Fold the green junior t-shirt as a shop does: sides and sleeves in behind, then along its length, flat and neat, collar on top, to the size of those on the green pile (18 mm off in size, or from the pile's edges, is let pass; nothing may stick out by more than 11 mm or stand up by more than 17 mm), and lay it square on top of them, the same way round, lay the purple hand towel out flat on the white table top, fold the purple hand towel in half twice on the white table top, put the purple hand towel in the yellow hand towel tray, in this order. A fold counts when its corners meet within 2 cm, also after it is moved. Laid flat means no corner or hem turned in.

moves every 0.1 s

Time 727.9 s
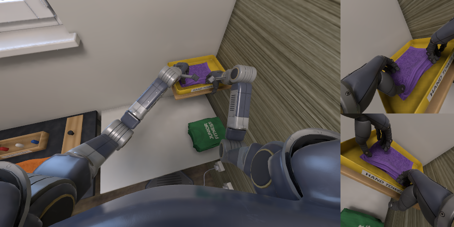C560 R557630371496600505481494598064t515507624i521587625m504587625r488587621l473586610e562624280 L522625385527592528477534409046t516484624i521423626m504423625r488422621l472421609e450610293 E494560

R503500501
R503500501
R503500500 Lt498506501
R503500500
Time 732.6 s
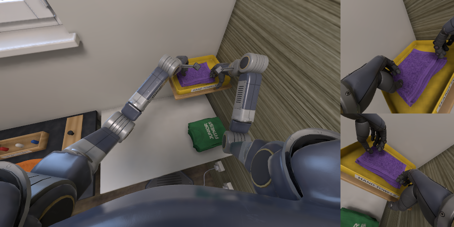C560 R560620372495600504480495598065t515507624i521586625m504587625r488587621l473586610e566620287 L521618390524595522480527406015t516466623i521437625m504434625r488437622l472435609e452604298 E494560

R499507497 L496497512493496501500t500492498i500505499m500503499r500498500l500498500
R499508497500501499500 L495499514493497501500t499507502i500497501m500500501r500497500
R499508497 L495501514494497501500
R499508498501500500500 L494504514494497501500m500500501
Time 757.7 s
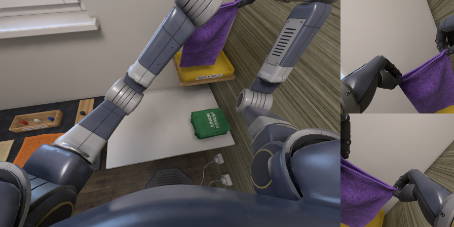C559 R562543392485579559479439577000t515540625i521558626m504553627r488548622l472550609e575590316 L519543380512577562514561422000t514462625i520447626m504448626r488453622l472451610e464576312 E494560

B450498523
B459499518
B472499513
B486500507
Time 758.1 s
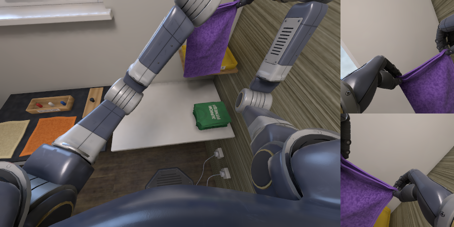C559 R562543394485580559479439577000t515540625i521558626m504553627r488548622l472550609e574590317 L519543382512578562514560422000t514462625i520447626m504448626r488453622l472451610e463576313 E494560

hold
hold
hold
hold
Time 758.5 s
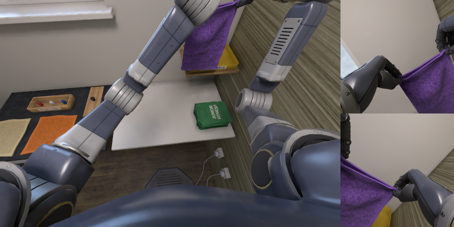C560 R562544393485580558479440577000t515540625i521558626m504553627r488548622l472550609e574589314 L519544382512578561514560421000t514462625i520447626m504448626r488453622l472451610e464576310 E494560

hold
hold
hold
hold
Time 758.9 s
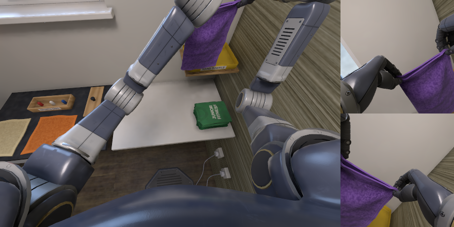C559 R562543393485580559479439577000t515540625i521558626m504553627r488548622l472550609e574590315 L519543381512578562514560422000t514462625i520447626m504448626r488453622l472451610e464576312 E494560

hold
hold
L499499498
hold
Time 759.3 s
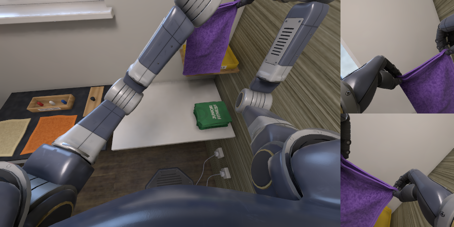C560 R562544393485580558479440577000t515540625i521558626m504553627r488548622l472550609e574589314 L519544381512578562514560421000t514462625i520447626m504448626r488453622l472451610e464576311 E494560

L499498496
hold
R499499498
hold
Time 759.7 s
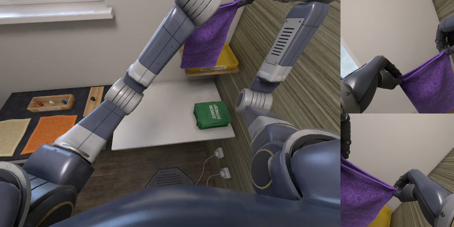C560 R562543393485580558479440577000t515540625i521558626m504553627r488548622l472550609e574589315 L519543381512578562514560421000t514462625i520447626m504448626r488453622l472451610e464576311 E494560

hold
hold
hold
hold
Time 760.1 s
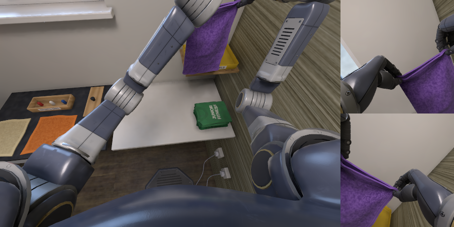C560 R562544393485580558479440577000t515540625i521558626m504553627r488548622l472550609e574589315 L519544381512578562514560421000t514462625i520447626m504448626r488453622l472451610e464576311 E494560

hold
hold
hold
hold
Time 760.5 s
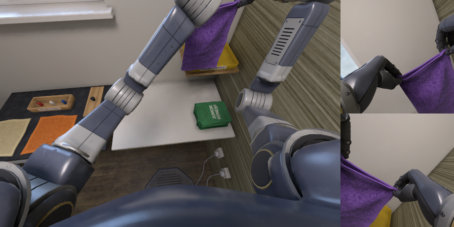C560 R562543393485580558479440577000t515540625i521558626m504553627r488548622l472550609e574589315 L519544381512578562514560421000t514462625i520447626m504448626r488453622l472451610e464576311 E494560

hold
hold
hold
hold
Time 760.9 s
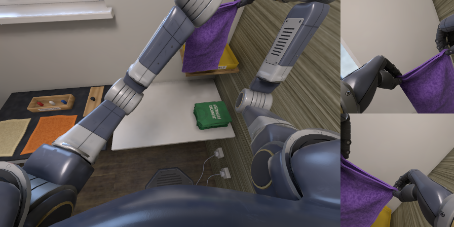C560 R562543393485580558479440577000t515540625i521558626m504553627r488548622l472550609e574589315 L519544381512578562514560421000t514462625i520447626m504448626r488453622l472451610e464576311 E494560

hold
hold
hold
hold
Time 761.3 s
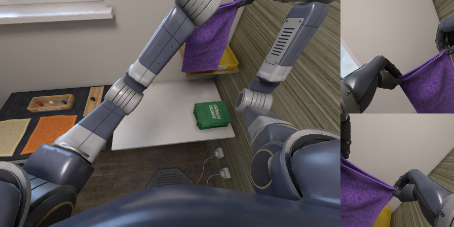C560 R562543393485580558479440577000t515540625i521558626m504553627r488548622l472550609e574589315 L519544381512578562514560421000t514462625i520447626m504448626r488453622l472451610e464576311 E494560

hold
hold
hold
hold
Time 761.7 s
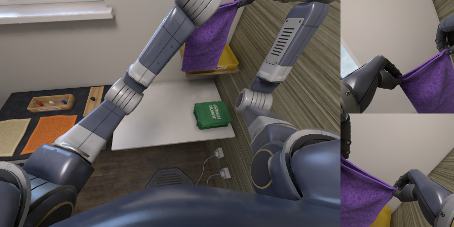C560 R562543393485580558479440577000t515540625i521558626m504553627r488548622l472550609e574589315 L519544381512578562514560421000t514462625i520447626m504448626r488453622l472451610e464576311 E494560

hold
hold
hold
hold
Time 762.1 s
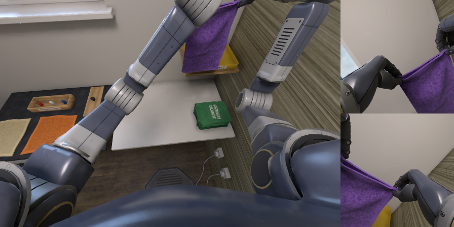C560 R562543393485580558479440577000t515540625i521558626m504553627r488548622l472550609e574589315 L519544381512578562514560421000t514462625i520447626m504448626r488453622l472451610e464576311 E494560

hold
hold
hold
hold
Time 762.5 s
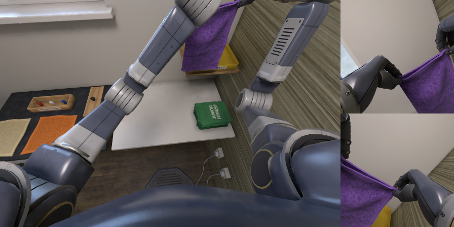C560 R562543393485580558479440577000t515540625i521558626m504553627r488548622l472550609e574589315 L519544381512578562514560421000t514462625i520447626m504448626r488453622l472451610e464576311 E494560

R498500497 L497500497
R497501495 L496501495
R495502494 L495502494
R494503493499500500500 L493503493499500500500
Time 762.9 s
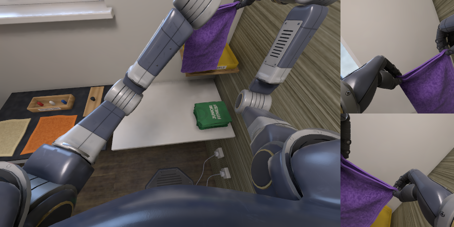C560 R561544392485580558479440577000t515540625i521558626m504553627r488548622l472550609e573591314 L518544380512578562514560421000t514462625i520447626m504448626r488453622l472451610e463577311 E494560

R493504491 L492505492
R491505490 L491506491
R490507489 L490507489499501500500
R490508487499501500500 L489507488
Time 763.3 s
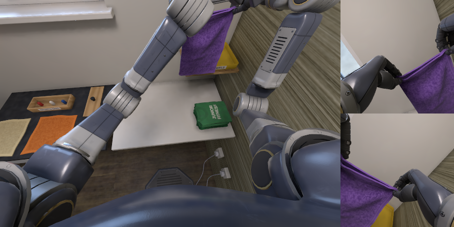C560 R558547388485580558480440578000t515540625i521558626m504553627r488548622l472550609e572594313 L515547377513579561514559420000t514462625i520447626m504448626r488453622l472451610e460581310 E494560

R489509486 L488508488499501500500
R488509485499501500500 L487510487499501500500
R487510484498500500500 L486512485499501500500
R486512483498500500500 L486512484499501500500
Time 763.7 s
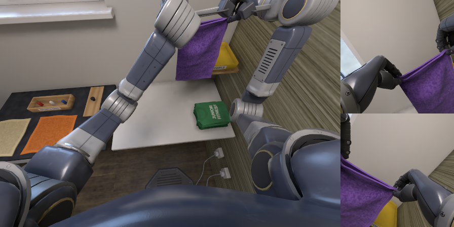C560 R553552382485581556481442579000t515540625i521558626m504553627r488548622l472550609e570598310 L510552371513579559513558420000t514462625i520447626m504448626r488453622l472451610e456587309 E494560

R486513482499501500500 L486513484498501500500
R486514481498501500500 L485515483498501500500
R485515481 L484516482498501499500
R484517481498501500500 L483516482498501499500
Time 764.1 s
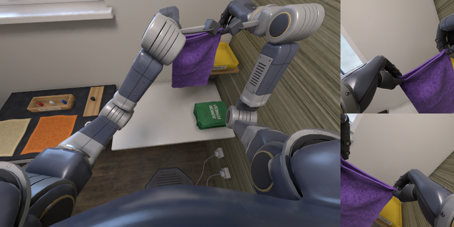C560 R547559374486583555482444580000t515540625i521558626m504553627r488548622l472550609e567605306 L504559364515581557512556418000t514462625i520447626m504448626r488453622l472451610e452594305 E494560

R484518480498501499500 L484518482498501500500
R485518479498501500500 L484519482498501500500e485518488
R485519479497501500500 L484520481498501500500
R484520479 L483520481498501500500
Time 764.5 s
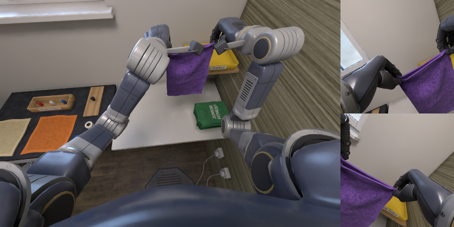C560 R541567366487584552483446583000t515540625i521558626m504553627r488548622l472550609e564612300 L497567357516582555510554416000t514462625i520447626m504448626r488453622l472451610e446603299 E494560

R484521478498500500500 L483521480497502501500
R483522477497500500500 L483522480497502501500
R484523477497501500500 L483523480497501500500
R484523478497501500500 L483523480497501500500
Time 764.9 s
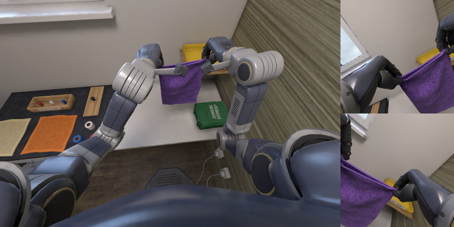C560 R534577357487586549484449585000t515540625i521558626m504553626r488548622l472550609e560619290 L490577349517584551508550414000t514462625i520447626m504448626r488453622l472451610e441612289 E494560

R484523478497500500500 L483524481497501501500
R485524478497500500500 L484524481498501501500
R486525479497501500500 L485525481498501501500
R487525480 L486525482497501501500
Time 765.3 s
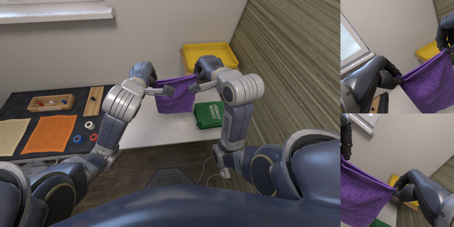C560 R527588348488588545485453587000t515540625i521558626m504553626r488548622l472550609e556626275 L483588341517586547506547412000t514462625i520447626m504448626r488453622l472451610e437622273 E494560

R488525480498500500500 L487525483497501501500
R489525481497500500500 L489525483498501501500
R491525483497501500500 L490525484498501500500
R491525484 L491525486498501500500
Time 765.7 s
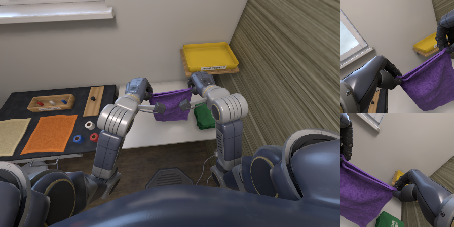C559 R522600340488590542485456589000t515540625i521558626m504553626r488548622l472550609e553630257 L478600334517588544505544410000t514463625i520447626m504448626r488453622l472451610e440629251 E494560

R493524485498500500500 L492524487498501500500
R494524486498500501500 L493524487498501501500
R495524487498500501500 L494524488
R496523488 L495523489498500500500e524490454
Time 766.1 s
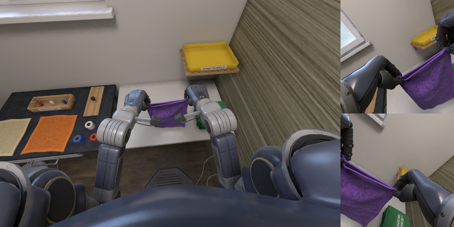C559 R519611334488591540486459590000t515540625i521558626m504553626r488548622l472550609e553628238 L475611329518589541503541409000t514463625i520447626m504448626r488453622l472451610e449628229 E494560

R496522490499501500500 L496523490e521488461
R496521490499501500500 L496522491499501500500
R497520491499500500500 L496521491499501500500
R498519492498500500500 L496518492499500500500
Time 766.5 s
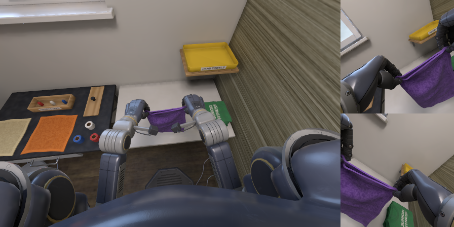C559 R518621330488592538486460591000t515540625i521558626m504553626r488548622l472550609e553624224 L473621325518590539502539408000t514463625i520447626m504448626r488453622l472451610e456623214 E494560

R498517493 L498517493499500500500
R498516494 L498516494
R499514495 L498514495499500500500
R499512495499500500500 L499512496
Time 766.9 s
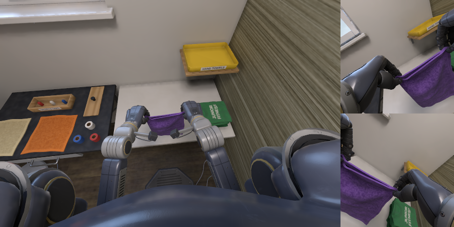C559 R517628328488592537486461591000t515540625i521558626m504553626r488548622l472550609e553620217 L472628323519591538502538408000t514463625i520447626m504448626r488453622l472451610e458619207 E494560

R500511495 L499511496
R500508497 L499509496
R500506498 L499506497
R500505498 L499504498499500500500
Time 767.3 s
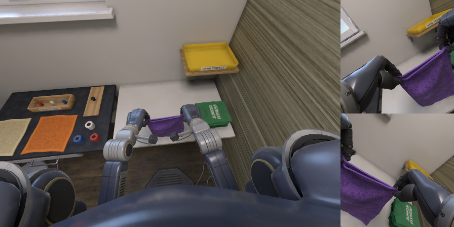C559 R516632326488592536486462592000t515540625i521558626m504553626r488548622l472550609e553619214 L472632321518591537503538407000t514463625i520447626m504448626r488453622l472451610e459618204 E494560

L500502499
hold
hold
hold
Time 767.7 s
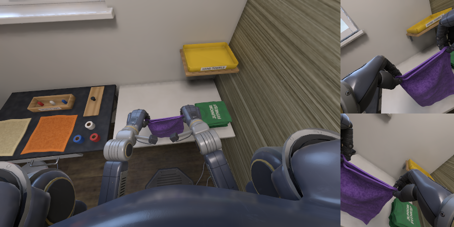C559 R516633326488592536486462592000t515540625i521558626m504553626r488548622l472550609e553618214 L472633321519591537503537407000t514463625i520447626m504448626r488453622l472451610e459618204 E494560

hold
hold
hold
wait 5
R500502499 L500502499
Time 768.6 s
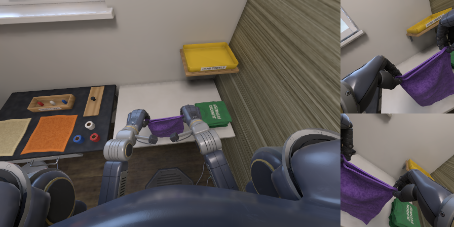C559 R516633326488592536486462592000t515540625i521558626m504553626r488548622l472550609e553618214 L472633321519591537503537407000t514463625i520447626m504448626r488453622l472451610e459618204 E494560

R500505499 L500505500
R500507499 L500508500
R500508500 L499508500
R500510500 L499509500
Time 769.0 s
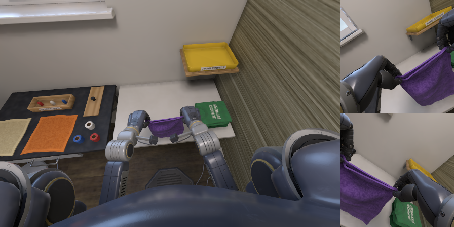C559 R516636326488592536486462592000t515540625i521558626m504553626r488548622l472550609e553618213 L472636322519591537503537407000t514463625i520447626m504448626r488453622l472451610e459617203 E494560

R500510501 L500510500
R500510502 L500511502
R500511504 L499512504501500500500
R499512507501500501500 L498511507
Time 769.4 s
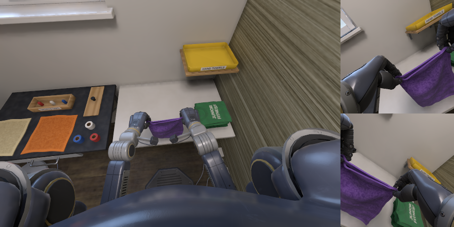C559 R516641327488592536486462592000t515540625i521558626m504553626r488548622l472550609e553618213 L472641323519591537503537407000t514463625i520447626m504448626r488453622l472451610e458617203 E494560

R499511510 L499511509501500501500
R499512511501500500500 L499512511501500501500
R499512512 L499512511501500500500
R499512512501501500500 L498512512
